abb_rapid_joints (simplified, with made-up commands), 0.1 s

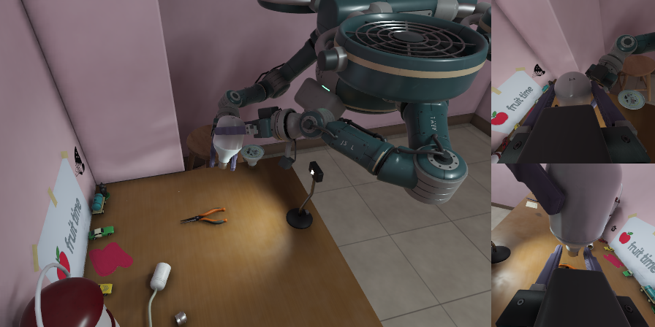R joints 38 14 -42 79 90 -43 -71, 434 89 143, 29 92 -25, 94 -24 23, 43. L joints 66 67 -69 128 60 -29 6, 407 79 243, 62 -68 -38, -78 -56 -28, 68. Torso joints 484. Camera 537 726 678, -19 -74 -64, -97 25 0
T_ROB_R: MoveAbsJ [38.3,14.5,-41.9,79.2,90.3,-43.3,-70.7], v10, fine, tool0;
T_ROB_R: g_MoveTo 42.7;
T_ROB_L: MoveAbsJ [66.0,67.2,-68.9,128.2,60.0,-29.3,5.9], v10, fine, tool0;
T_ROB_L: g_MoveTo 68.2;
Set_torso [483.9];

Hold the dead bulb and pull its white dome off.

T_ROB_R: g_MoveTo 6.0;
T_ROB_L: g_MoveTo 58.2;
